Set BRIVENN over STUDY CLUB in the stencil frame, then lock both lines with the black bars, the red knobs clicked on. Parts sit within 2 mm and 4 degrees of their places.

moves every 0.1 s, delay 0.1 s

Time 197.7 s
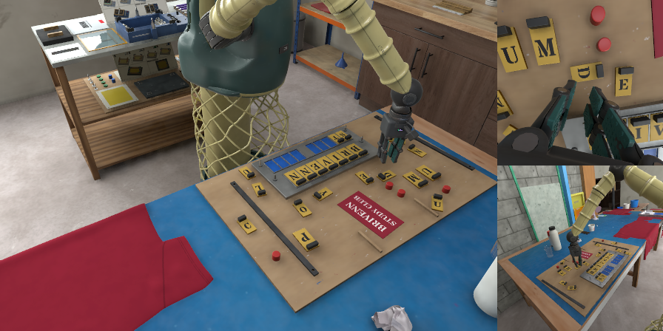C540 R621693493500600500403500477025e535554505

R539501459500462499500e504543473
R539500459500462499500e508544478
R538500459499462499500e512544483
R537501461499464499500e516543488
R533503467499469499500
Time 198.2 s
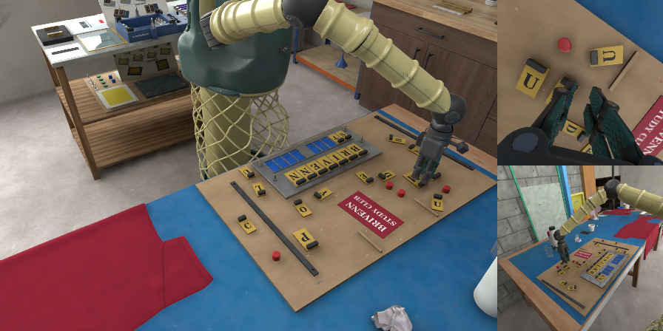C540 R642693469499600501442500419025e540579494

R527504474499475499500
R517503485499484499500
R509503494499492499500
hold
hold
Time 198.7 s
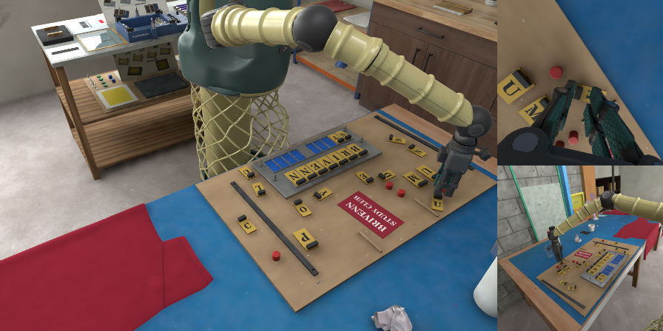C540 R650695461500600500466500406025e545589493

hold
hold
R501505501
R501511501
R501515500
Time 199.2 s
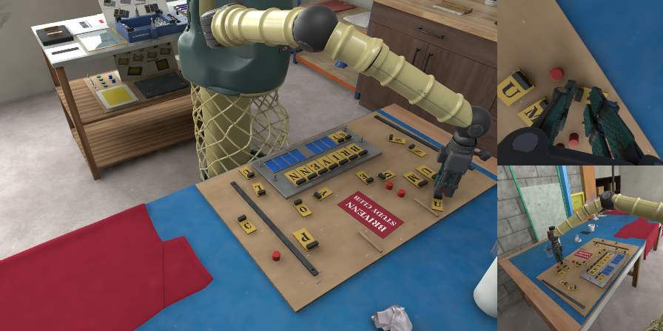C540 R650699461500600500466500406025e546590494

R500515500
R500512501
R500508501
hold
hold
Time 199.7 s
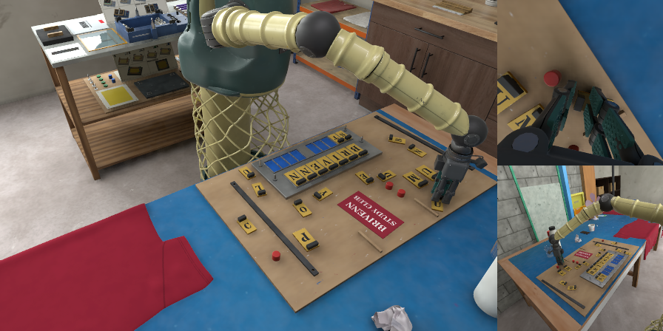C540 R650703461500600500466500406025e547593493

R500500500500500500475
hold
hold
hold
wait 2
R500495500e496500498
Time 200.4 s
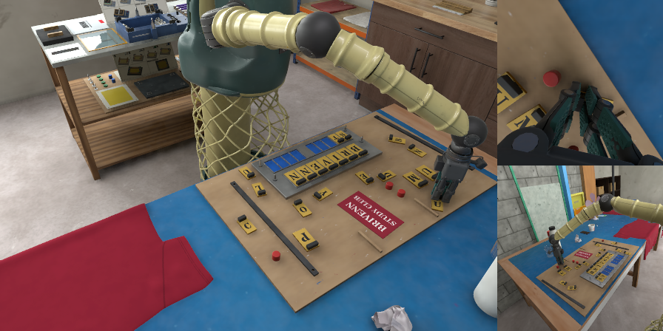C540 R650703461500600500466500406012e547593493

R499491501
R497486503500502500500
R493481507500506500500
R484480516500514499500
R475482524500523499500
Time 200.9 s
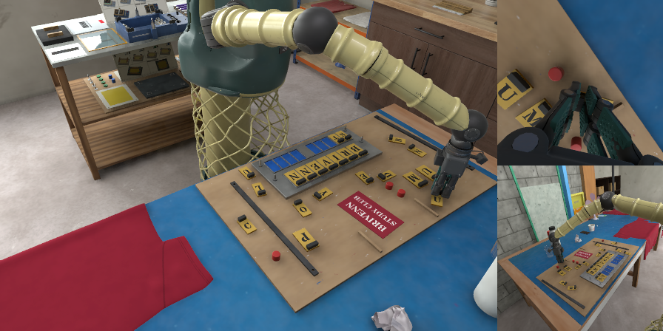C540 R647696465501600499455500410012e542584493

R466487531501530499500e475459503
R461492536501535499500e475456507
R458497539500537499500e481453515
R458498539500537499500e488453523
R458499540500537499500e495454529
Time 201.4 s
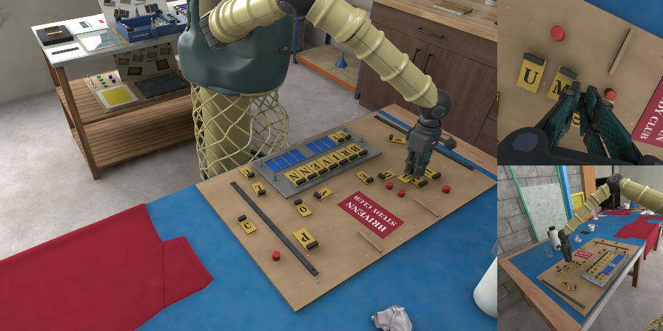C540 R628693482504600497414502449012e531559500

R458499539499538500500e502454536
R458499539499538500500e509455544
R458499539499537500500e513458550
R458499539498537500500e517463554
R458499539498538501500
